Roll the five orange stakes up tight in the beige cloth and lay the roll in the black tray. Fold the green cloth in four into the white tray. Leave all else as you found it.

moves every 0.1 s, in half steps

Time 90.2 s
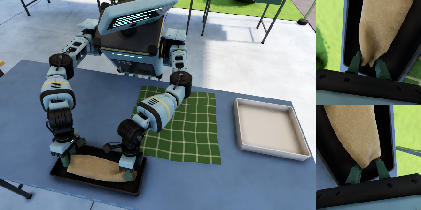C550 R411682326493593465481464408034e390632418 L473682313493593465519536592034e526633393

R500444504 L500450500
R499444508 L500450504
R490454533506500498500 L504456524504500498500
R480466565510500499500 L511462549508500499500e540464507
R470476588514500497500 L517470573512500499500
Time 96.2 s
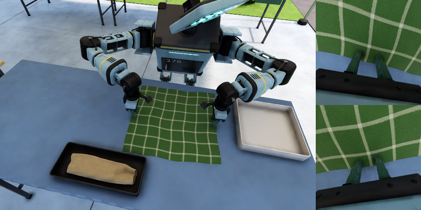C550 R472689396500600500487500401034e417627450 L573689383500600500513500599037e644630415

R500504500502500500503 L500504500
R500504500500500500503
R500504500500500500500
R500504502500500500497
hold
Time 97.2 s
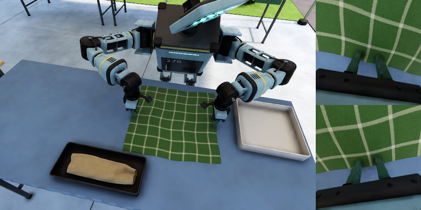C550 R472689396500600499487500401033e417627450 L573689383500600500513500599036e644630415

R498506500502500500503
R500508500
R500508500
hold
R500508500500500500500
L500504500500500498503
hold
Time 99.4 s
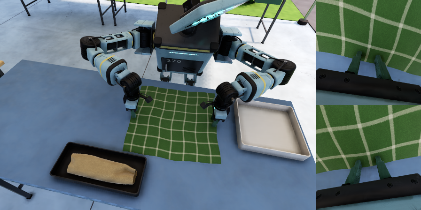C550 R472689396500600500487500401036e417627450 L573689383500600500513500599034e644630415

R498508500500500500493 L502508500500500500493
R496508500 L504508500
R496508500500500500493 L504508498502498500493
L502508498502498500493
R498508500502500500493 L502508498500500500500
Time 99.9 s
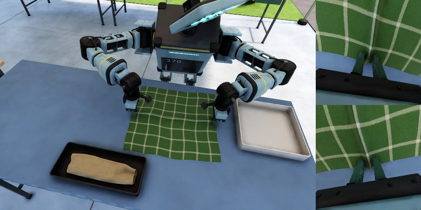C550 R472689396500600500487500401023e417627450 L573689383500600500513500599020e644630415

L502508500500500500493
R496508500500500500493
L500508498500500498495
R498508500500500502497
L502508498502500500497
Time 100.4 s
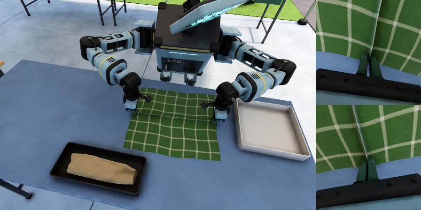C550 R472689396500600499487499401003e417627450 L573689383500600500513500599003e644630415

R498508500502500500497
L502508500500500500497
hold
hold
R500478506 L502476502
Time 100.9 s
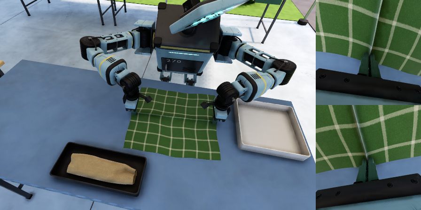C550 R472688396500600500487500401002e417627450 L573689384500600500513500599003e645630415

R501444512 L501444508
R503416522 L501414520
R506404534498500502500e495456522 L502404532498500500500e505452514
R509398551494500502500e490450533 L505398548494500500500e515446523
R510394565490500501500e485452545 L508394565490500501500e522446530
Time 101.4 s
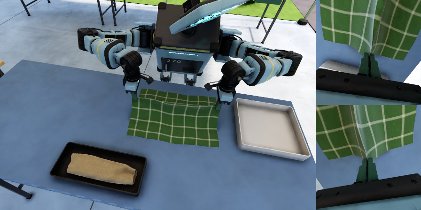C550 R473665405500600496487496401002e415618455 L574665392500600496513504599003e647620419

R509394575488500501500e485456547 L509394575488500501500e524448536
R509394577488500503500e489458547 L509394577488500501500e520446535
R511394577490500503500e492468536 L509394577490500501500e514446535
R511394577490500501500e496470530 L509394577490500501500e510446537
R509396575490500501500e502460536 L509396575488500501500e508446537
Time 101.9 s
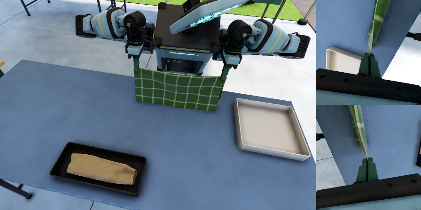C550 R476636425498599485487484402002e412608467 L577636412498599485513516598003e652606429

R507408569490500501500e505454538 L507408569490500501500e500458528
R506460534492500501500e501476522 L504460532494500502500e496492504
R501516490e496506500 L499518490498500500500e497522484
R493550449506500498500e497522480 L493552449504500498500e496536474
R491558429510500499500 L491558429510500499500e488536469
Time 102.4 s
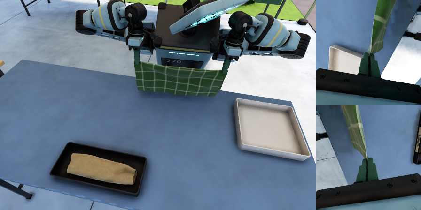C550 R476632428498598482487481403002e412604470 L577632415498598481513519597003e651605429

R489562423512500499500 L489562423514500499500e488530473
R491566423514500497500 L489566421514500499500e484530473
R491572421516500497500 L491570419516500497500e480534469
R489576417518500497500 L489574419518500497500
R489576417520500497500 L489578419518500497500
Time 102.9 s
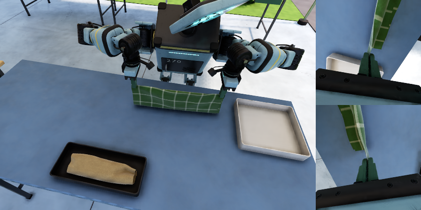C550 R473653405500600499487499401002e416612457 L574653392500600499513501599003e646614420

R489578419520500497500 L489578419520500497500
R491574423520500497500 L491574423520500499500
R491570427518500497500 L491570427520500499500
R492564433518500497500e545526449 L492564433518500497500e444528470
R492558441518500499500 L492558441516500497500
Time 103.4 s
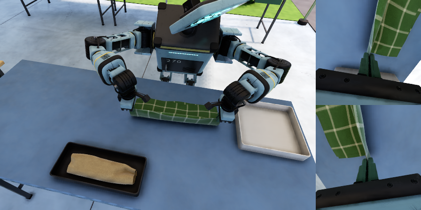C550 R471671385503598518487518403002e426622442 L572671372503598518512482598003e633625411

R493548447516500499500 L493550447516500499500
R495546454516500497500 L493546453516500499500
R495542456516500497500 L493542457516500497500
R495542458516500499500 L495540458516502497500
R495538462514500499500 L495538460514502497500
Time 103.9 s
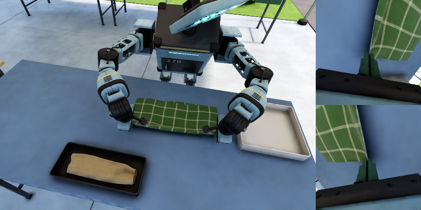C550 R469683373505594533488534407002e442630430 L570683360504594534513466593003e615632405

R496534468512500499500 L496534466512500499500
R497520480 L497520482
hold
hold
hold
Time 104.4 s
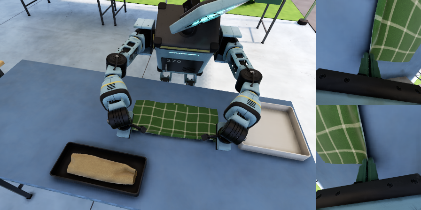C550 R469686370505593537488537408002e452634425 L570687357505593537512463592003e605636404

hold
hold
R500500500500500500529 L500500500500500500530
hold
hold
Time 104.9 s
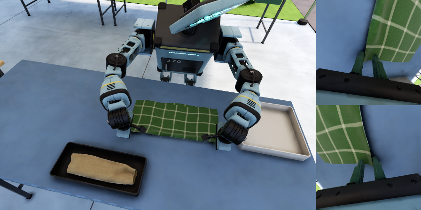C550 R469687370505593537488537408029e452634425 L570687357505593537512463592030e605636404

hold
hold
hold
R499496490492500501500 L499496488492500499500
R498488468476500504500 L492484465474500502500
R504468464464500506500 L482464463464496504500
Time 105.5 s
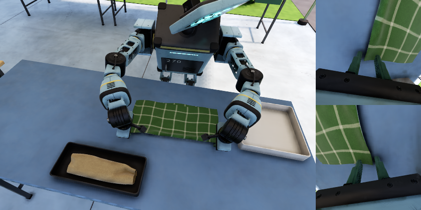C550 R468686366503596529487530405031e450633426 L569685353504596529512471595033e606634404

R525440488466500504500e452448529 L469442484466492504500e540452507
R545436523474500502500 L456440505474478500500
R566458557484500501500 L445460514486452497500
R579482573492500501500 L435484516494432498500
R585492580496500500500e481482515 L427492515496424498500
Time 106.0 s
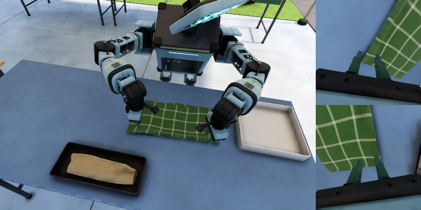C550 R480674372501600508487509401031e438623434 L558674353500600510487490599033e609626405

R587492582496500500500e491478511 L425492517496424496500
R587490582496500500500e504478504 L423490519496424496500
R587492582496500500500e510480501 L423490519496424496500
R587492582496500500500e520478495 L423490517496424498500
R585490580496500500500 L425492517496426498500
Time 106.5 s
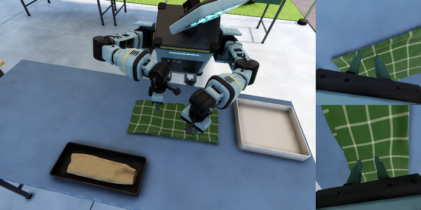C550 R505672396500600503487503401031e439616435 L535672358499600504421496561033e595623406

R581492578 L429492519496428496500e439488512
R570494567498500500500 L437492516496436496500e443486516
R553494552498500500500 L451494511496450498500
R534496532 L469498508498468500500
R515498513500500500500 L486498503
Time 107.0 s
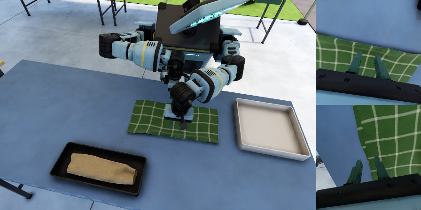C550 R521670412500600500487500401031e447612432 L521670362500600501401500514033e582621409

R504500502
hold
hold
R500528498496500500519 L500528504500500500503
R502558496494500500500e501520492 L497558508
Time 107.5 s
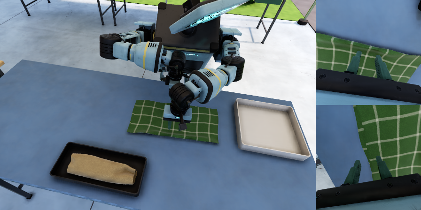C550 R522674412500600498487498401047e447613432 L520674363500600500401500513036e582622409

R502574494492500501500e505526488 L495576508
R502572494492500501500e505526488 L495572508
R502560498 L498560506
R500542500498500500500 L500542502
R500522500 L500522500
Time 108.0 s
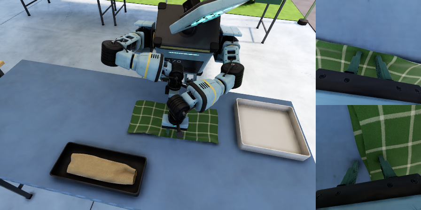C550 R522689411499600494487494401050e448619429 L519689364500600500401500513036e584630407

hold
hold
hold
L500508502500500500500
hold
L500510500
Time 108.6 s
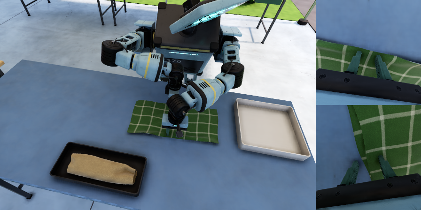C550 R522689411499600494487494401050e448620429 L519689364500600500401500513036e584630407

hold
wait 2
R498508496498500500493 L500510500502500500493
R499508492 L500510498
R497508484498500500493 L498510498500500500493
R497508480
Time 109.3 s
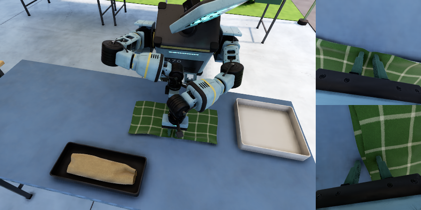C550 R522689411499600495487495401039e448620429 L519689364500600500401500513023e584630407

R497506482496500500493 L498510498502500500493
R497506482
R497506484496500500493 L498510498500500500493
R497506484
R497506484498500500493 L500510498500500500496
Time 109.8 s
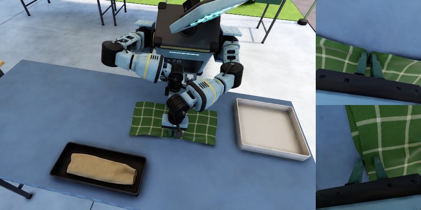C550 R522689409500600494487494401027e448620429 L519689364500600500401500513011e583630407

R497506484
R497506488500500502493 L498510498502500500497
R497506488
R497508492500500500494 L500510500
hold
